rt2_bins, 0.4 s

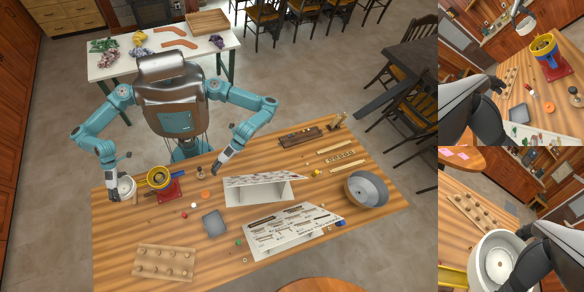R 532 -248 292, 0 0 -100, 99 -10 0, 96, tips 15 -19 119, 21 112 121, 4 110 123. L 467 262 338, 0 0 -100, -62 78 0, 96, tips 15 27 114, 22 -121 114, 4 -121 116. Base. Camera 875 220 1233, -49 2 -87, 7 100 -2

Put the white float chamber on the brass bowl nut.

0 102 188 126 127 128 164 0 128 128 128 128 128 128 128 128 128 128 128 128 128 128 128 0 128 128 128 128 128 128 128 128 128 128 128 128
